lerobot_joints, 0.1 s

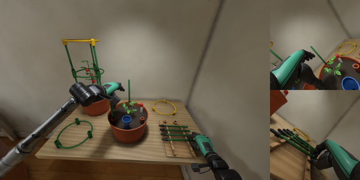R joints -13 21 12 108 15 -12 9, 510 -377 30, 62 -7 -78, 77 -9 63, 8, tips 15 35 125, 24 58 126, 6 59 125, -10 40 66, -21 39 60. L joints 56 32 -39 112 29 -64 29, 607 48 286, 42 -20 -89, -81 37 -47, 96, tips 15 9 124, 21 -102 125, 4 -103 125, -13 -103 122, -27 -98 105. Torso joints 201. Base. Head -4 19. Camera 174 -6 574, 87 -7 -49, -7 -100 1
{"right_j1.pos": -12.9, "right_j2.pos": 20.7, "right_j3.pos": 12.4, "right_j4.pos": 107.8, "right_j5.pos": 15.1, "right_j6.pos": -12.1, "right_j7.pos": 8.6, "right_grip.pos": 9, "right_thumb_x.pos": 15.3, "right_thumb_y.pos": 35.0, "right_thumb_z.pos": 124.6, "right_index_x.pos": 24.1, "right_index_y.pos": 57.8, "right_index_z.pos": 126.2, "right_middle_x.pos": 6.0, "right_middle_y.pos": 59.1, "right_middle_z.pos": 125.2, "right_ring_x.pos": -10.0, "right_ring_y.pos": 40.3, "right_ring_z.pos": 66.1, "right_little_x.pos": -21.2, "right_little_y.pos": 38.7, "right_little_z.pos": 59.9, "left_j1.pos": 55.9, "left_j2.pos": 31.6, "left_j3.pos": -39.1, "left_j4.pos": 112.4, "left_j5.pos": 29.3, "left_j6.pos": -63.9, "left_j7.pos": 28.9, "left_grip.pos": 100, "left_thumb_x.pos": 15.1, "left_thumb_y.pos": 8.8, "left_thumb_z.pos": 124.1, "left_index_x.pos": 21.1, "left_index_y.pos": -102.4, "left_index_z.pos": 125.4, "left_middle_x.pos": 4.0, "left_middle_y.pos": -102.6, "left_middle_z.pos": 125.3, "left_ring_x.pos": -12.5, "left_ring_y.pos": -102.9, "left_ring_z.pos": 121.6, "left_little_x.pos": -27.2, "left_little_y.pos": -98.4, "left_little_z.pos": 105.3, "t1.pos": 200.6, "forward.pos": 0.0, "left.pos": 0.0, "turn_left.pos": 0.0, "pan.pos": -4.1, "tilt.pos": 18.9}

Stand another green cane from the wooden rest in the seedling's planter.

{"right_j1.pos": -12.9, "right_j2.pos": 20.7, "right_j3.pos": 12.4, "right_j4.pos": 107.8, "right_j5.pos": 15.1, "right_j6.pos": -12.1, "right_j7.pos": 8.6, "right_grip.pos": 0, "right_thumb_x.pos": 15.3, "right_thumb_y.pos": 33.7, "right_thumb_z.pos": 124.3, "right_index_x.pos": 23.8, "right_index_y.pos": 57.6, "right_index_z.pos": 125.0, "right_middle_x.pos": 6.0, "right_middle_y.pos": 54.1, "right_middle_z.pos": 125.1, "right_ring_x.pos": -10.1, "right_ring_y.pos": 40.4, "right_ring_z.pos": 65.4, "right_little_x.pos": -20.9, "right_little_y.pos": 38.7, "right_little_z.pos": 60.0, "left_j1.pos": 55.9, "left_j2.pos": 31.6, "left_j3.pos": -39.1, "left_j4.pos": 112.4, "left_j5.pos": 29.3, "left_j6.pos": -63.9, "left_j7.pos": 28.9, "left_grip.pos": 100, "left_thumb_x.pos": 15.2, "left_thumb_y.pos": 8.9, "left_thumb_z.pos": 124.3, "left_index_x.pos": 21.1, "left_index_y.pos": -102.4, "left_index_z.pos": 125.5, "left_middle_x.pos": 4.0, "left_middle_y.pos": -101.9, "left_middle_z.pos": 125.8, "left_ring_x.pos": -12.6, "left_ring_y.pos": -102.9, "left_ring_z.pos": 121.5, "left_little_x.pos": -28.0, "left_little_y.pos": -101.3, "left_little_z.pos": 103.8, "t1.pos": 200.6, "forward.pos": -0.1, "left.pos": 0.0, "turn_left.pos": 0.0, "pan.pos": -4.1, "tilt.pos": 19.0}
